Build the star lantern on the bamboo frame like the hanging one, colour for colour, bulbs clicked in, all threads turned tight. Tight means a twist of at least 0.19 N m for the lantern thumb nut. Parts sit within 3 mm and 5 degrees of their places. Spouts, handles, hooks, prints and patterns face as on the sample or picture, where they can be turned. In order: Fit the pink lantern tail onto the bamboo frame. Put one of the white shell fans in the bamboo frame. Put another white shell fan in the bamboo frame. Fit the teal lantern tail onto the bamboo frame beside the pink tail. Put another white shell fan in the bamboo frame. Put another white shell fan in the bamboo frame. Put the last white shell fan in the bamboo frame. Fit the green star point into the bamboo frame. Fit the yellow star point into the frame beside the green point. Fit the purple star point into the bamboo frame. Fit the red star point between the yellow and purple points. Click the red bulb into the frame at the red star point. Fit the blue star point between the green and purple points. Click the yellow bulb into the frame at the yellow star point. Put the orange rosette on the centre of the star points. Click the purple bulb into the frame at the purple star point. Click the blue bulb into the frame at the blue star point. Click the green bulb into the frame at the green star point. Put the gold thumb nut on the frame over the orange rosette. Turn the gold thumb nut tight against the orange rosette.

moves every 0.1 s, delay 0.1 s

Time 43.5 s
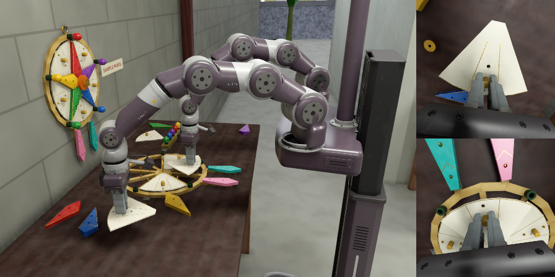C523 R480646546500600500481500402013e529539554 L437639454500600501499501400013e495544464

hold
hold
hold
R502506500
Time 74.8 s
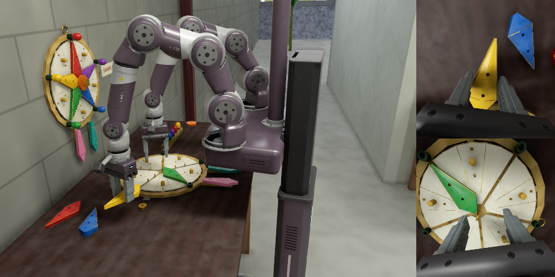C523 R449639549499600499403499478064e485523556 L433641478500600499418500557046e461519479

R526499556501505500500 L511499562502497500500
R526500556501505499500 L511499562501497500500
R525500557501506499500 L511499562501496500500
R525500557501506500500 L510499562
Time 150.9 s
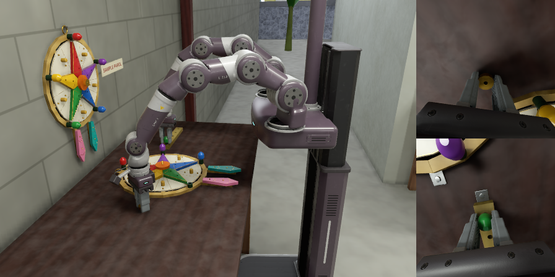C523 R448654620500600501402500519024e495546613 L443661490500600500444500583027e489551497

hold
hold
R502489500 L501490500
R502477500 L501478500
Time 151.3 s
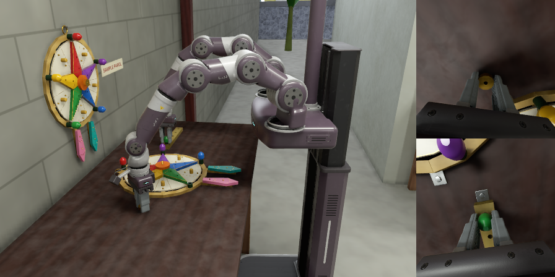C523 R448653620500600501402500519024e495545613 L444660489501600500444500583027e489551497

R502463498 L502463500
R504455492 L504454497500496500500
R510464474 L512460481500482500500
R517480455 L522473464500466500500
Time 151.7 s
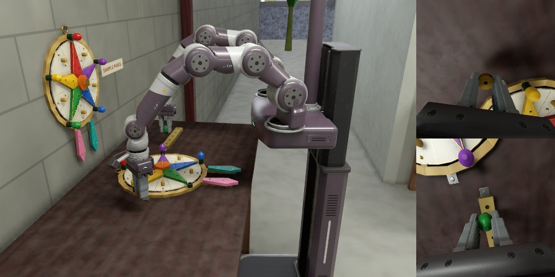C523 R449637618499600501402499519024e499534612 L444644488499600500440500580027e493540498

R520492444 L528488453500456499500
R520497441 L530497449500452499500
R521500442 L531500448500450500500
R521501443 L532500449500450500500
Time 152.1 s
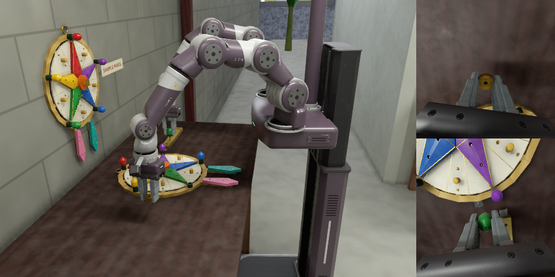C523 R456634594500600502402499519024e504527599 L455640468500600501404500527027e500533487

R522501443 L532500450500451499500
R523500442 L530500453500454499500
R522500443 L522500464499465500500
R521501443 L515500476499476500500
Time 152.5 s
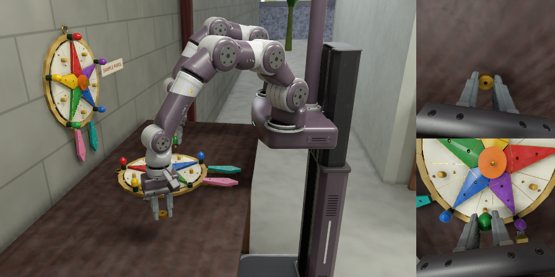C523 R464635572500600502402499519024e508526585 L466640449500600501406500465027e507532474

R520501443 L508499488499487499500
R521500443
R522500443
R521501443
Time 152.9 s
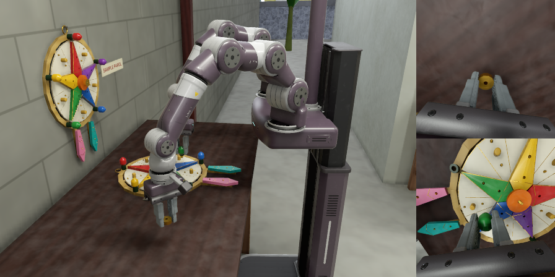C523 R472635544500600502402499519024e513528571 L470641442500600500417500444027e509533471

R520507446 L502499501
R518513452
R512519470
R506520488
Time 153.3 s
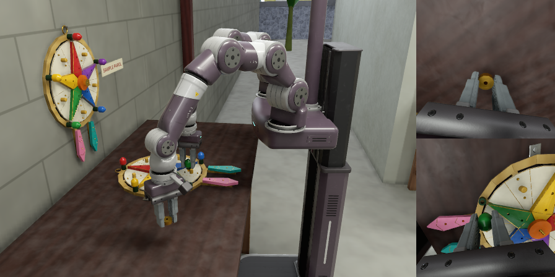C523 R479639522500600502402499519024e517534558 L470641442500600500417500445027e509533471

R502513498
hold
R501500501
hold
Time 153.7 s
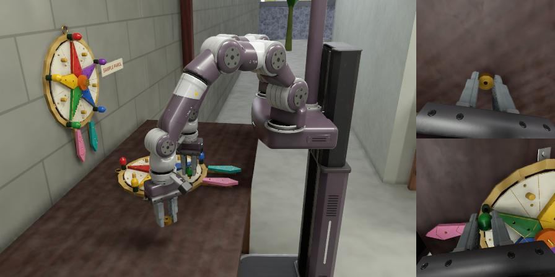C523 R480644520500600501402500519024e517539555 L470641442500600500417500445027e509533471

hold
hold
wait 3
R500505502
R500510502501500499500
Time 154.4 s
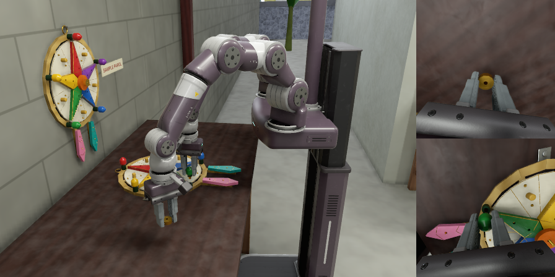C523 R480644520500600501402500519024e517539555 L470641442500600500417500445027e509533471

R500512502
R501511501
R501510501
R501509502
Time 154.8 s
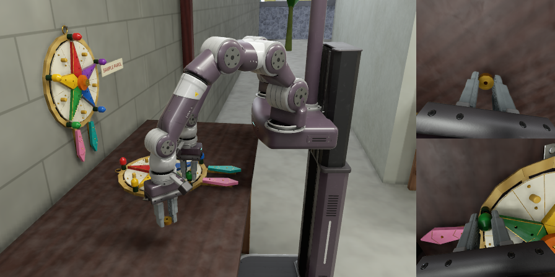C523 R479649520501600502402500519024e515543554 L470641442500600500417500445027e509533471

R501505501
R501501501
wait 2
R501505501
R501509501
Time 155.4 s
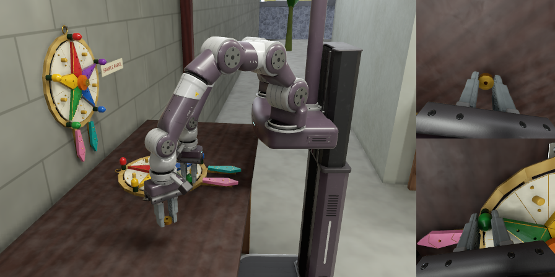C523 R479651520501600501402500519024e515545554 L470641442500600500417500445027e509533471

R501514502
R501517502500500500500
R501519502
hold
